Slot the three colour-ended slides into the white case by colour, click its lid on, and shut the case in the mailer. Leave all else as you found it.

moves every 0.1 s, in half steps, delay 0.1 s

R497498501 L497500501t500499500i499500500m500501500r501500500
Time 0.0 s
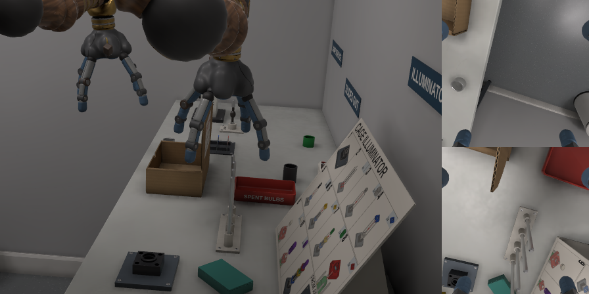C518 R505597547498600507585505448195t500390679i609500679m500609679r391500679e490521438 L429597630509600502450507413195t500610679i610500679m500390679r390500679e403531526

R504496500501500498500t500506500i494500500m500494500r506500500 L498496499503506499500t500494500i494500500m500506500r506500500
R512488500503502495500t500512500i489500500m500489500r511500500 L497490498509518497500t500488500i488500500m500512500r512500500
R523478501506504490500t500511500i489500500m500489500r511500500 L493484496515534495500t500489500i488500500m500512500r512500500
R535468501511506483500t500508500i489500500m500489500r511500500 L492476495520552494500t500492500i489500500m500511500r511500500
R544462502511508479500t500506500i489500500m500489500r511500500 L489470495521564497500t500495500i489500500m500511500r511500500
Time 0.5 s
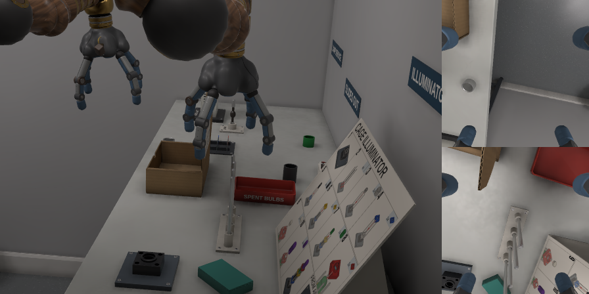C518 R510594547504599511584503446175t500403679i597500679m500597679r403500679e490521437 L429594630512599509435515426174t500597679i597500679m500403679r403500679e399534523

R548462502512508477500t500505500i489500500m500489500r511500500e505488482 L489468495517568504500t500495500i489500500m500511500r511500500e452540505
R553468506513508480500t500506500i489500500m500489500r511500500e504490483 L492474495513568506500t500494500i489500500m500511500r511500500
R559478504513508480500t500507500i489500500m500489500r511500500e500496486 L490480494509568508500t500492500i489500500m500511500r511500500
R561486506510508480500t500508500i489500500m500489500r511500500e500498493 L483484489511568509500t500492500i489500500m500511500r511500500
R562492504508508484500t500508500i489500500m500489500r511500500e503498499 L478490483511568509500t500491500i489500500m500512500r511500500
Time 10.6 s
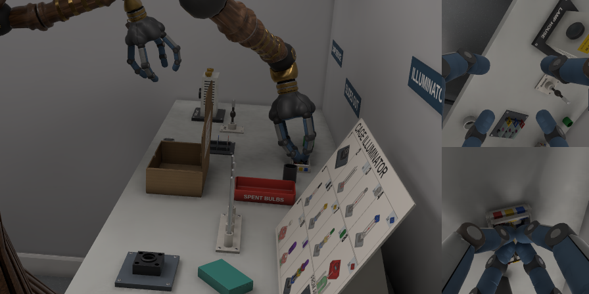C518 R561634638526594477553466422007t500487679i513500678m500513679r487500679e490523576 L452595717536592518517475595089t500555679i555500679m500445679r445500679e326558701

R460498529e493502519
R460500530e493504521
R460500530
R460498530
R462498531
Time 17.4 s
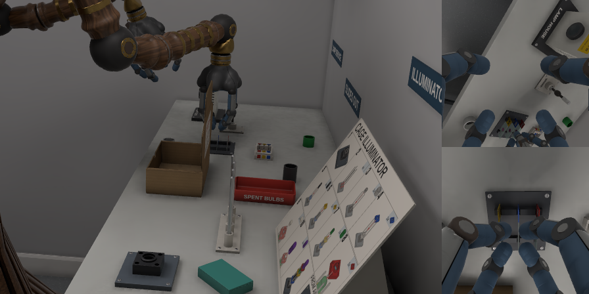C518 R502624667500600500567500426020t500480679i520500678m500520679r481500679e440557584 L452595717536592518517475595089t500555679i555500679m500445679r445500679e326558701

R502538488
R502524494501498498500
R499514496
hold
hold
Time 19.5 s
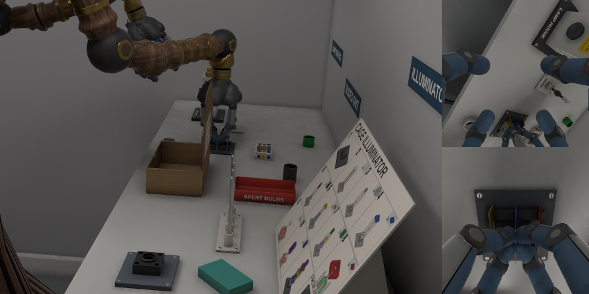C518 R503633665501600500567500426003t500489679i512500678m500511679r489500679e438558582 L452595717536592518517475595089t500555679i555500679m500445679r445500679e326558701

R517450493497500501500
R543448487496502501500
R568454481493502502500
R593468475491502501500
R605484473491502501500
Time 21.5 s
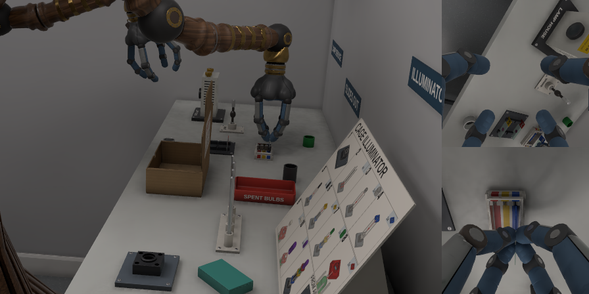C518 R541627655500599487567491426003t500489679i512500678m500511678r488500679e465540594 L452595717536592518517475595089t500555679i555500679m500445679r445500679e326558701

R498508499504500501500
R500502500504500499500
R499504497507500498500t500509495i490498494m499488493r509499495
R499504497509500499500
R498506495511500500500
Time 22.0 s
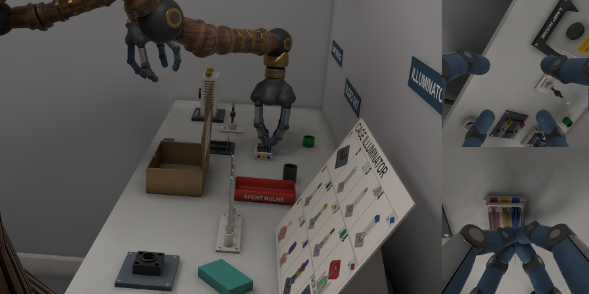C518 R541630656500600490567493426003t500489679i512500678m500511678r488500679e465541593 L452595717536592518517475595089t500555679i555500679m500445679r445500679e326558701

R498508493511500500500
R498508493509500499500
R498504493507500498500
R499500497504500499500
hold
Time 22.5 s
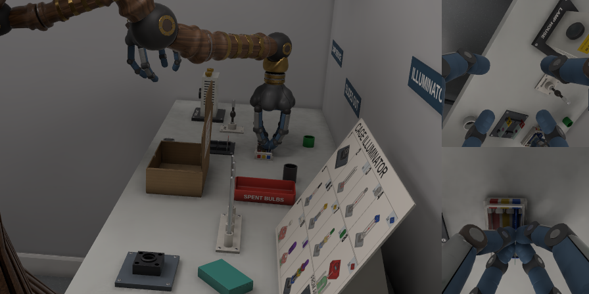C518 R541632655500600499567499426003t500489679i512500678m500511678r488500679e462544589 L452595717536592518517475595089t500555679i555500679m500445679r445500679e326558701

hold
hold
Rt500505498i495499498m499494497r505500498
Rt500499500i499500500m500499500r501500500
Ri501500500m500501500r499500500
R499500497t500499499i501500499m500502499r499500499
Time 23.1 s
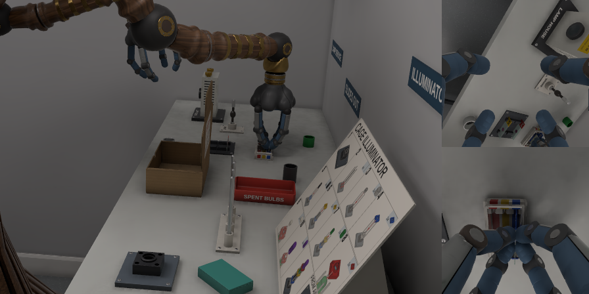C518 R541632655500600499567500425004t500488679i513500679m500512679r488500679e462544589 L452595717536592518517475595089t500555679i555500679m500445679r445500679e326558701

Rt500498499i502500499m500502499r498500499
Rt500497500i503500500m500503500r497500500
Rt500493500i508500500m500507500r493501500
Ri509500501m499508501
Rt500497500i505500501m500505501r496500500
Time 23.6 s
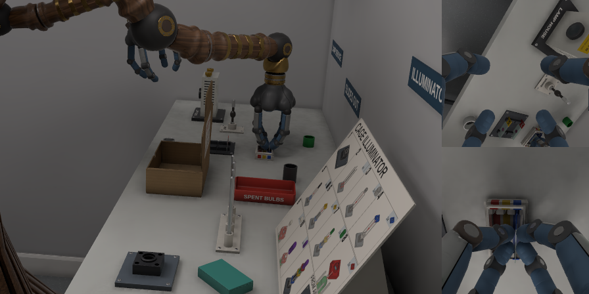C518 R541633655500600499567500425012t500484679i517500678m500516678r484500679e462544589 L452595717536592518517475595089t500555679i555500679m500445679r445500679e326558701

Ri501500501
R499494497
R499486497i499500500
R492470499m500499500
R480456503i499500500e494508487
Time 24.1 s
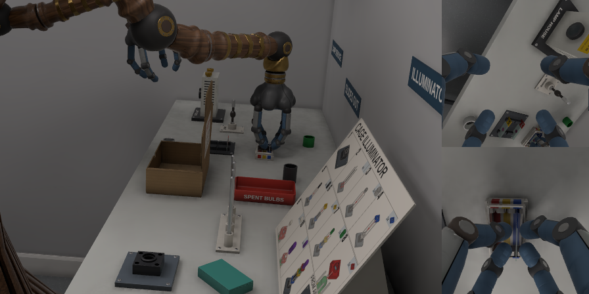C518 R541631655500600499567500425021t500480679i521500679m500520679r480500679e462544589 L452595717536592518517475595089t500555679i555500679m500445679r445500679e326558701

R456454510e481516487
R432460519
R410476526502498501500
R401498529
R409520525
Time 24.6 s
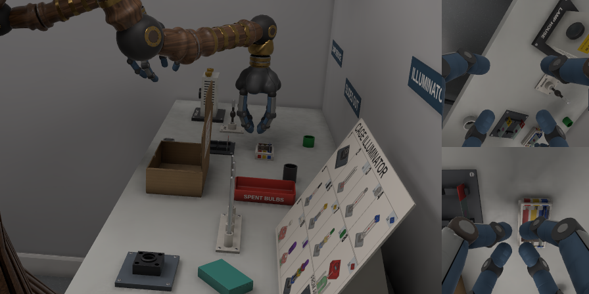C518 R527621659501600501567500426020t500480679i520500679m500520679r480500679e453551585 L452595717536592518517475595089t500555679i555500679m500445679r445500679e326558701

R426538523
R450544514
R475544506
R492532499
R497520497
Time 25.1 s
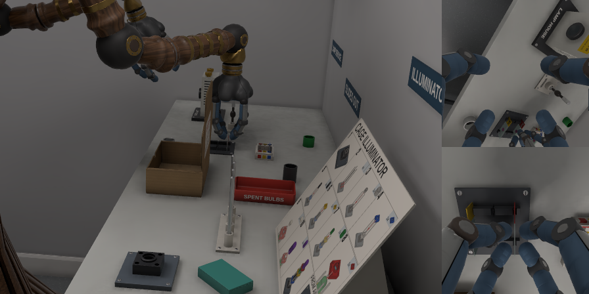C518 R511631665500600500567500426020t500480679i520500679m500520679r480500679e443555585 L452595717536592518517475595089t500555679i555500679m500445679r445500679e326559700

R499510497
hold
hold
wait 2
Rt500505500i495500500m500495500r504500500
hold
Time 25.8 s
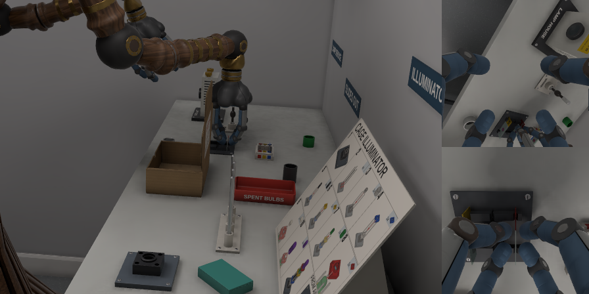C518 R510634665500600500567500426020t500480679i520500679m500520679r480500679e443555585 L452595717536592518517475595089t500555679i555500679m500445679r445500679e326559701

Rt500505500i495500500m500495500r505500500
Rt500505500i494500500m500494500r505500500
Rt500505500i495500500m500495500r505500500
Rt500505500i494500500m500494500r505500500
Rt500500499i499500499m500499499r506500500
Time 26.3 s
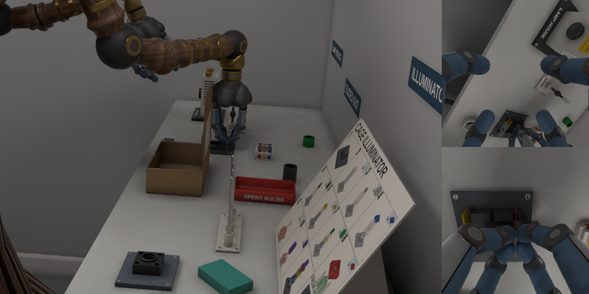C518 R510634665500600500567500426006t500488680i513500680m500513680r486500679e443555585 L452595717536592518517475595089t500555679i555500679m500445679r445500679e326559701

Rt500503499i496500498m500496498r502500499
Rt500506497i492500495m500491495r506500496
Rt500509495i487500493m500487493r510500493
Rt500510494i485500491m500485491r513500492
Ri486500492
Rm500486492
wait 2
R499488497
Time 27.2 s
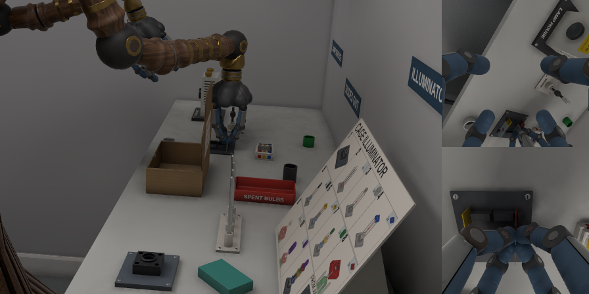C518 R510634665500600500567500426002t500489679i512500679m500511679r488500679e443556585 L452595717536592518517475595089t500555679i555500679m500445679r445500679e326559701

R499476496
R504458495
R515446493497500501500
R539444484493500502500
R566452476489502500500
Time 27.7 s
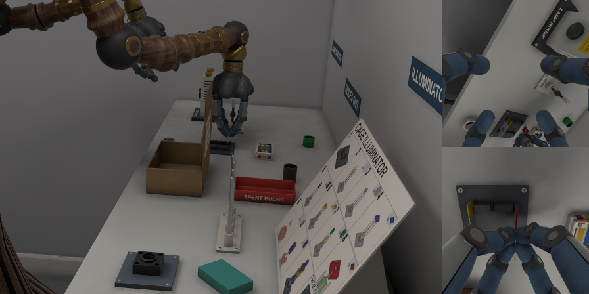C518 R512626664500600500567500426002t500489679i512500679m500511679r488500679e444555584 L452595717536592518517475595089t500555679i555500679m500445679r445500679e326559701

R582476472487502502500
R585500468487502502500
R566512474489502500500
R542514483494500500500
R516508491
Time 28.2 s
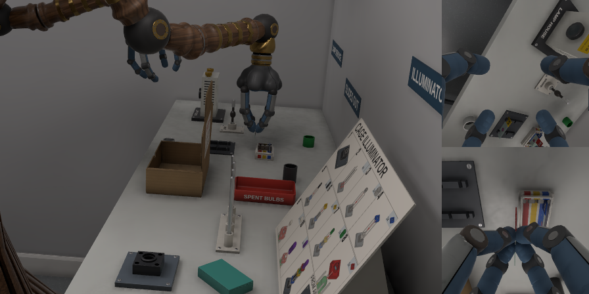C518 R533622657498599488566492425002t500489679i512500679m500511679r488500679e460545591 L452595717536592518517475595089t500555679i555500679m500445679r445500679e326558701

hold
hold
R499498497
R501500498
R503508499
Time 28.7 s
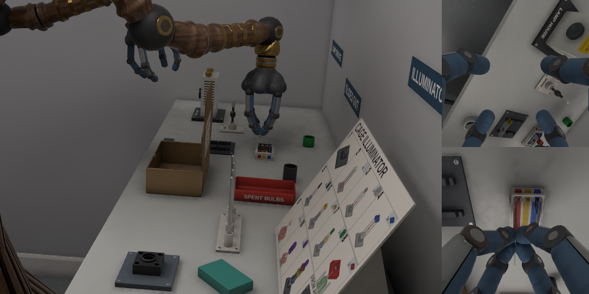C518 R534622656499599488566492426002t500489679i512500679m500511679r488500679e460545591 L451595717536592518517475595089t500555679i555500679m500445679r445500679e326558701

R503516499e512490502
R501522498499500497500
R501522496
R499520497
R498514499
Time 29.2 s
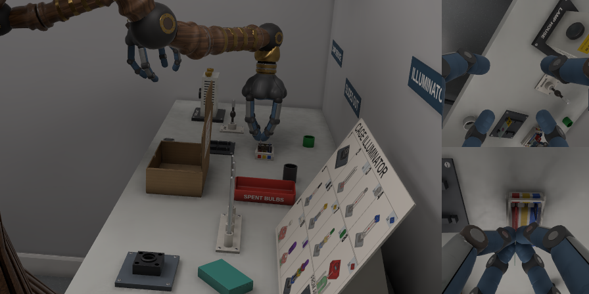C518 R535627656499599487566491426002t500489679i512500679m500511679r488500679e462544592 L452595717536592518517475595089t500555679i555500679m500445679r445500679e326558701

R498510499504500499500
R498504499
R499502497506500500500t500510495i487500493m501487493r512501493
R499504497509500499500
R499508496511500500500
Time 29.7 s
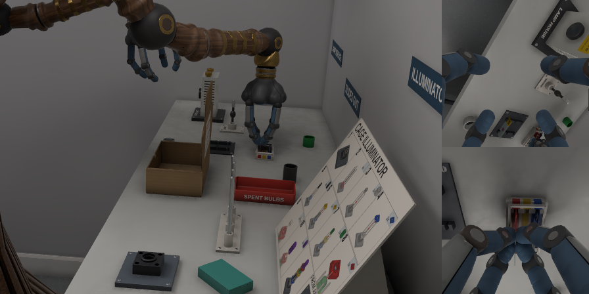C518 R535630656500600490566493425002t500489679i512500679m500511679r488500679e461544591 L452595717536592518517475595089t500555679i555500679m500445679r445500679e326558701

R498508493513500500500
R498506493511502500500
R498504495507500498500
hold
hold
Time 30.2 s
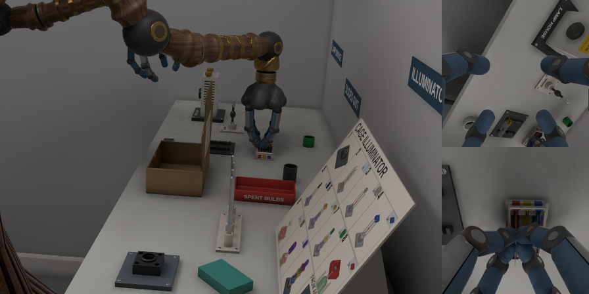C518 R535632656500600499566499425002t500490679i512501679m500512680r488501679e458548587 L452595717536592518517475595089t500555679i555500679m500445679r445500679e326558701

Rt500507496i490500495m501489494r509500495
Rt500502498i497500498m500496498r503500498
Rt500499500i501500500m500501500r499500500
Rt500499500i501500500m500501500r499500500
Rt500498500i502500500m500502500r498500500
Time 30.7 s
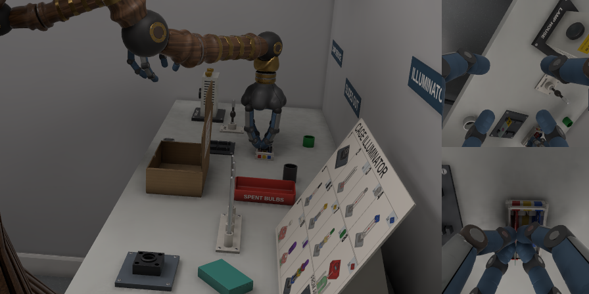C518 R535632656500600500566499425005t500489679i513501680m501513680r487500679e457548587 L452595717536592518517475595089t500555679i555500679m500445679r445500679e326558701

Rt500497500m500502500r497500500
Rt500493500i505499499m499505499r494500500
R499500497t500490500i508499499m499507499r493500500
Rt500490500i505499499m500505499r494500500
Rt500494500r495499500
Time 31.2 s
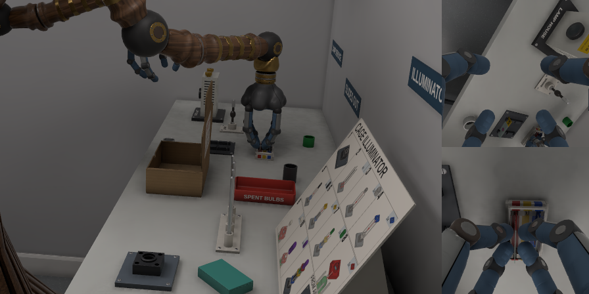C518 R535633656500600499566499425019t500481679i519501679m500519679r482501678e457548587 L452595717536592518517475595089t500555679i555500679m500445679r445500679e326558701

R499496497t500501500r496499501
R499488497
R496476499r501500500
R480460502m500499500r502500500
R459450507
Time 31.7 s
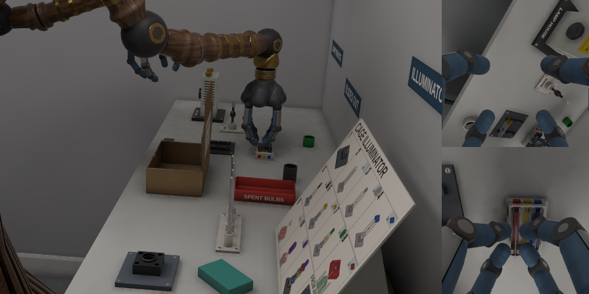C518 R534629656501600500566499425021t500480678i520500678m500520679r479500679e457548586 L452595717536592518517475595089t500555679i555500679m500445679r445500679e326558701

R429458515
R402472521
R386490524
R384508527499498502500
R397526523
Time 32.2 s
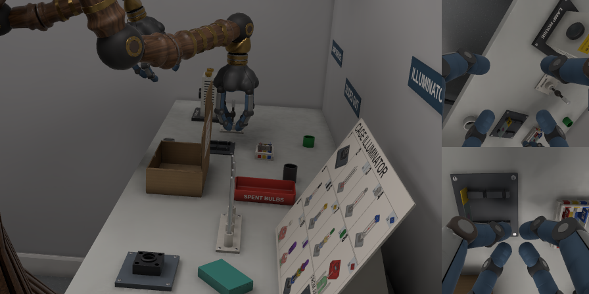C518 R511621661501600500566499425020t500480678i520500678m500519679r480500679e444555583 L451595717536592518517475595089t500555679i555500679m500445679r445500679e326558701

R415540519
R447546511
R476544502502500501500
R492530499
R497518497
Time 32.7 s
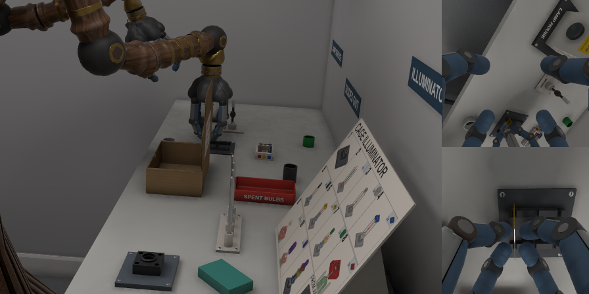C518 R496632665500600500567500425020t500480678i520500678m500519679r480500679e433559581 L452595717536592518517475595089t500555679i555500679m500445679r445500679e326558700

R499506497
hold
hold
R497498497
Rt500502500i498500500m500497500r502500500
R499496497t500504500i496500500m500495500r505500500
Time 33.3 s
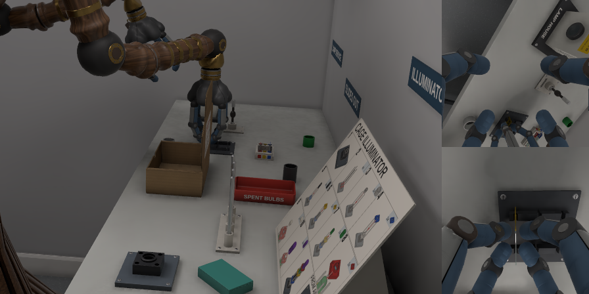C518 R495634665500600500567500425020t500480678i520500678m500519679r480500679e433560581 L452595717536592518517475595089t500555679i555500679m500445679r445500679e326558701

Rt500504500m500495500
Rt500504500i496500500m500495500r505500500
Rt500504500i496500500m500495500r505500500
Rt500504500i496500500m500494500r505500500
Rt500505500i495500500m500496499r506500499
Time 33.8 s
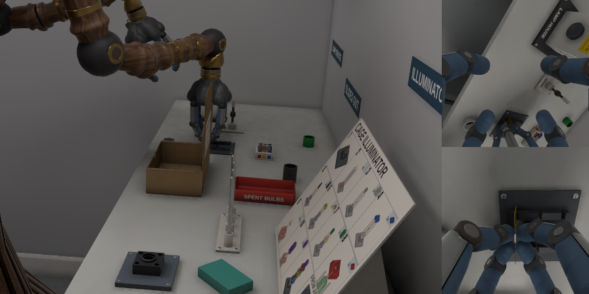C518 R495633665500600500567500425008t500486679i515500679m500513679r486500679e433560581 L452595717536592518517475595089t500555679i555500679m500445679r445500679e326558700

Rt500499500i495500500m500499499r501500499
R499500497t500499500i496500500
Rt500504498i495500497m499492497r507500497
Rt500508496i492500494m500487494r512501494
Rt500510495i488500492m500484492r515501492
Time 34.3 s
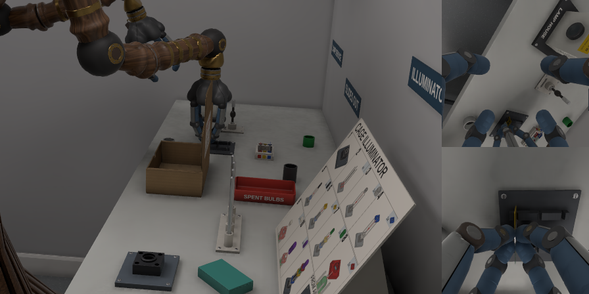C518 R495634665500600500567500425006t500487679i512500680m500512680r487499679e433560581 L452595717536592518517475595089t500555679i555500679m500445679r445500679e326558700

hold
Rm499486492r513500493
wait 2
R499490497
R499478497
R503464497
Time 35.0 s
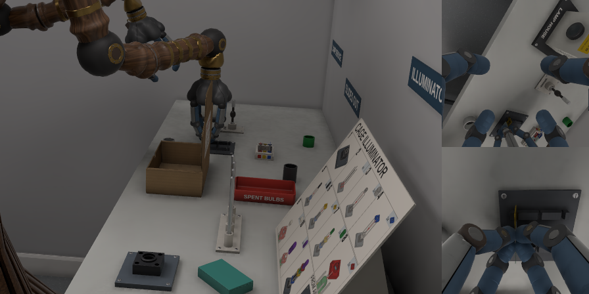C518 R495633665500600500567500426003t500488679i512499679m501510680r489499679e433560581 L452595717536592518517475595089t500555679i555500679m500445679r445500679e326558700

R511452493
R533450490497500501500
R556456486493502502500e554480515
R579466481493502502500e567472519
R593478475493502502500
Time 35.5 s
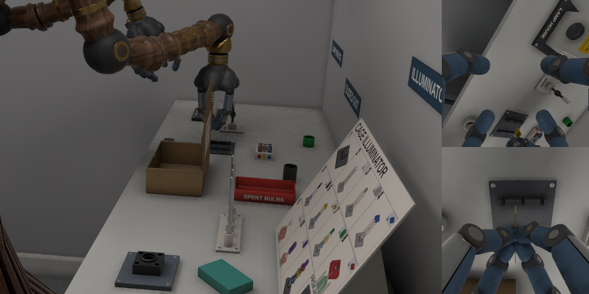C518 R502622664500600498566499425003t500488679i512499679m501510680r489499679e438558582 L451595717536592518517475595089t500555679i555500679m500445679r445500679e326559700

R598488475491502501500
R598498475492502499500
R593508477494502500500
R582514478494502500500i488501493m498486491r512500493
R561512483494502498500
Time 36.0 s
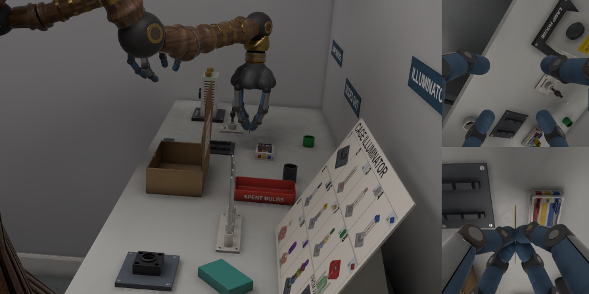C518 R528620657498600491565494424003t500488679i512499679m501510680r489499679e457548589 L452595717536592518517475595089t500555679i555500679m500445679r445500679e326558701

R538510488
R517504493
hold
hold
hold
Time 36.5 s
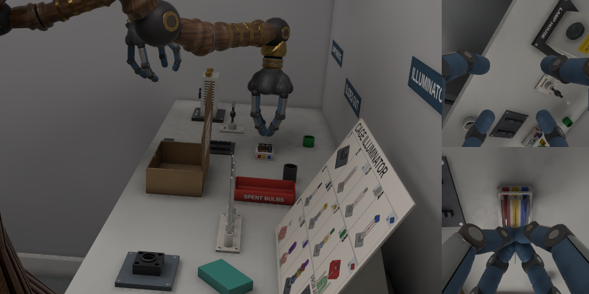C518 R538623655498599488564492424003t500488679i512499679m501510679r489499679e463542592 L452595717536592518517475595089t500555679i555500679m500445679r445500679e326558701

R499508497
R498516499
R498520499
R499522497
R499520497
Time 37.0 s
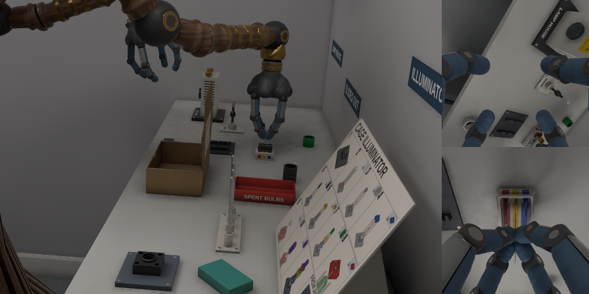C518 R538626655499599488564492424003t500488679i512499679m501510679r489499679e463542592 L452595717536592518517475595089t500555679i555500679m500445679r445500679e326558701

R498516499
R497508501503498499500
R498502499
R499500497507500498500
R499500496509500499500
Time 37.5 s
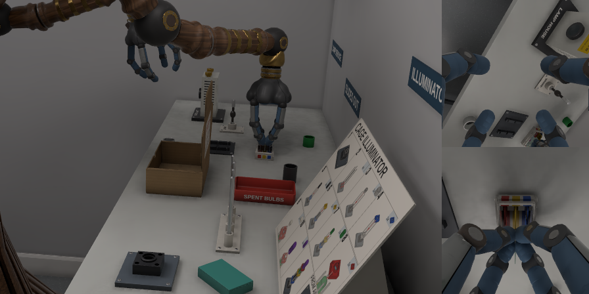C518 R538630656499599489565492424003t500488679i512499679m501510679r489499679e463542593 L452595717536592518517475595089t500555679i555500679m500445679r445500679e326558701

R498502493511500500500
R498502493511500500500
R498502493511500500500
R498502495509500499500
hold
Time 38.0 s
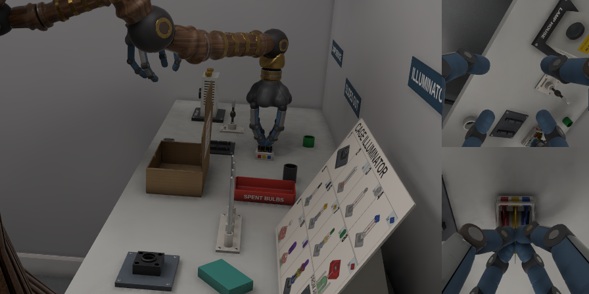C518 R538630655500600498565499424003t500488679i512499679m501510679r489499679e460546588 L452595717536592518517475595089t500555679i555500679m500445679r445500679e326558701

hold
Rt500506497i491501495m498489494r509500495
Rt500502499i497500498m499496498r503500498
Rt500499500i501500500m500501500r499500500
Rt500499500i501500500m500501500r499500500
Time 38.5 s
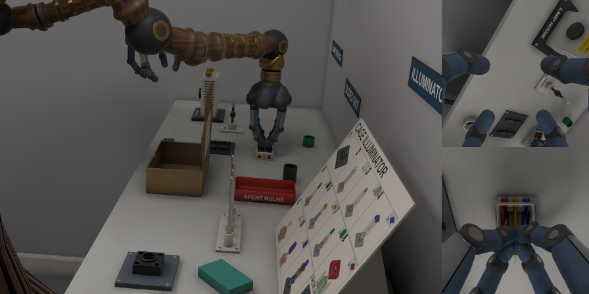C518 R538631655500600500565500424003t500488679i512500679m501511680r489499679e459547587 L452595717536592518517475595089t500555679i555500679m500445679r445500679e326558701

Rt500498500i502500500m500502500r498500500
Rt500497500i502500500m500502500r498500500
Rt500494500i506500500m500508500r494500500
Rt500492500i508500499m499510499r492501499
Rt500491501i508500500m499510500r492501500
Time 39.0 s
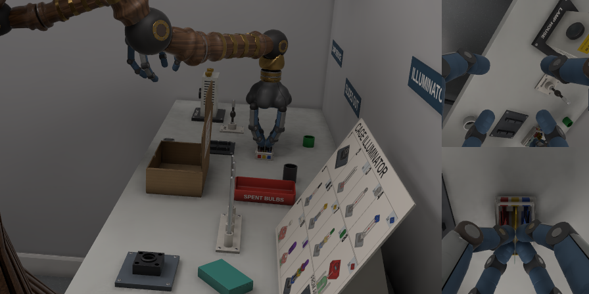C518 R538631655500600500565500424009t500485678i515500679m501514679r485499679e459547587 L452595717536592518517475595089t500555679i555500679m500445679r445500679e326558701

Rt500493501r494501500
R499498497i500500501m500501501r498500501
R499488497t500499500i500501500m500500499r499500500
R499476497t500504499i495500498m500495498r506500498
R499458497t500508497i491500495m500491495r510500495
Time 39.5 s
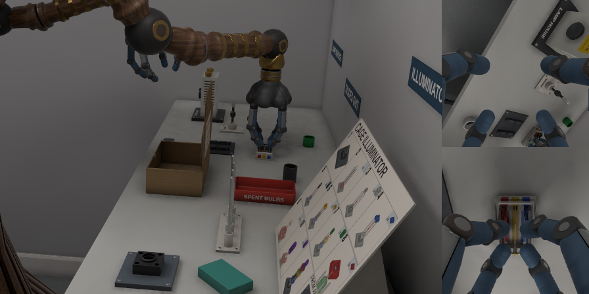C518 R538630655500600500565500424026t500476679i522500679m500522679r478500679e459547587 L452595717536592518517475595089t500555679i555500679m500445679r445500679e326558701

R497446497t500501501i499500501m500500502r501500501
R499452497t500499501i501500501m500502501r498500501
R499468497t500501499i498500499m500498499r502500499
R499484497t500500501i502500501m500501501r498500501e513492500
Rt500499501e513492500
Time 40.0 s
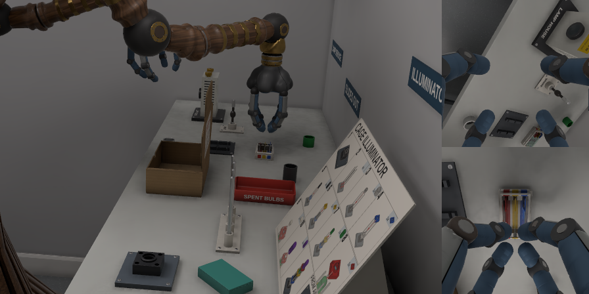C518 R538619655500600500565500424018t500481678i517500677m500518677r483500677e459547586 L452595717536592518517475595089t500555679i555500679m500445679r445500679e326558701

Ri503500502
R498498499
hold
hold
R500488483504498495500t500494500i506500500m500506500r494500500
R501476462506496489500t500489500i511500500m500512500r488500500
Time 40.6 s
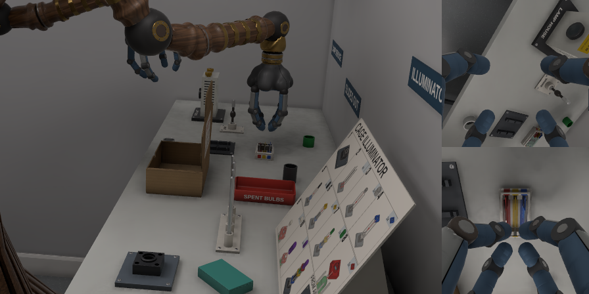C518 R538618655500600500565500424020t500480679i520500679m500520679r481500679e459547586 L452595717536592518517475595089t500555679i555500679m500445679r445500679e326558701

R501462430508494482500t500485500i516500500m500516500r484500500
R500448409512492477500t500484500i518500500m500518500r482500500
R500440396512490472500t500483500i519500500m500518500r481500500
R503438393511490470500t500483500i519500500m500519500r481500500
R503438393507492468500t500483500i518500501m500519501r481500501
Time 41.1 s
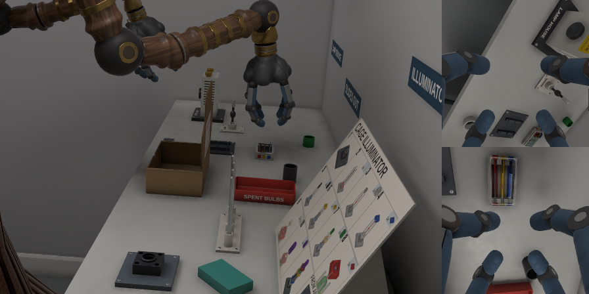C518 R539606636518598510569495428063t500458679i541500678m500541678r459500678e442558571 L452595717536592518517475595089t500555679i555500679m500445679r445500679e326558701

R504438393502492471500t500488500i513500500
R505438394497492478500m500507500
R505440394493492485500i503500500
R500452390488492492500
R495464386487492495500m500501500
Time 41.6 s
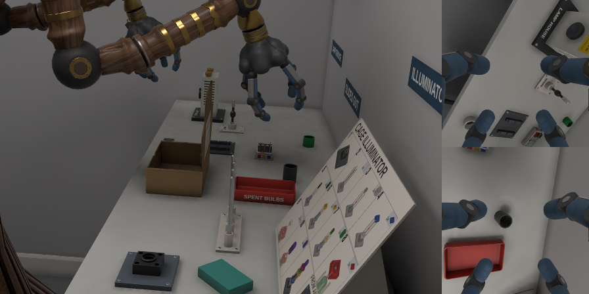C518 R541589608539591514572480434099t500441679i559500679m500559679r441500679e423564563 L452595717536592518517475595089t500555679i555500679m500445679r445500679e326558700

R490480384486494497500
R482494381484494498500
R479500378483492500500
R479502378483494500500
R479502378485494501500
